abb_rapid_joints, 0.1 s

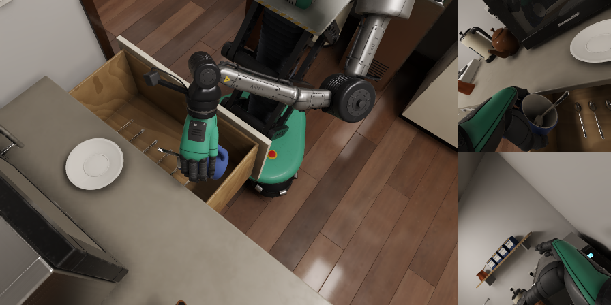R joints 45 48 0 125 -119 50 -85, 493 -181 767, 40 92 3, 89 -40 21, 96, tips 15 -12 123, 21 106 124, 4 106 125, -13 107 122, -28 104 102. L joints 43 19 -44 100 11 -107 65, 515 106 289, -12 -1 -99, -88 -46 11, 69, tips 15 -6 124, 21 -89 125, 3 -91 125, -13 -89 122, -28 -86 109. Torso joints 306. Camera 727 338 971, -35 -24 -90, -62 78 4
T_ROB_R: MoveAbsJ [44.6,48.1,0.2,124.8,-119.1,49.6,-85.1], vmax, fine, tool0;
T_ROB_R: g_MoveTo 96.0;
T_ROB_R: Set_thumb [14.9,-12.0,123.1];
T_ROB_R: Set_index [21.1,105.6,124.2];
T_ROB_R: Set_middle [3.9,106.3,125.3];
T_ROB_R: Set_ring [-12.6,106.7,121.6];
T_ROB_R: Set_little [-28.1,104.4,102.2];
T_ROB_L: MoveAbsJ [43.4,18.8,-43.7,99.9,10.7,-106.8,65.3], vmax, fine, tool0;
T_ROB_L: g_MoveTo 69.4;
T_ROB_L: Set_thumb [14.8,-5.7,124.4];
T_ROB_L: Set_index [20.6,-89.0,125.2];
T_ROB_L: Set_middle [3.3,-91.2,125.1];
T_ROB_L: Set_ring [-13.0,-88.9,121.9];
T_ROB_L: Set_little [-27.9,-86.4,109.4];
Set_torso [305.9];

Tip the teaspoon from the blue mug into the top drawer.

T_ROB_R: MoveAbsJ [44.5,48.1,0.3,124.8,-119.1,49.6,-85.1], vmax, fine, tool0;
T_ROB_L: MoveAbsJ [43.8,18.3,-46.4,97.7,13.3,-107.4,59.0], vmax, fine, tool0;
T_ROB_L: g_MoveTo 54.6;
T_ROB_L: Set_thumb [15.9,-47.7,115.8];
T_ROB_L: Set_index [20.2,-65.7,123.3];
T_ROB_L: Set_middle [3.9,-76.7,123.4];
T_ROB_L: Set_ring [-12.6,-79.5,121.6];
T_ROB_L: Set_little [-27.5,-87.0,109.4];
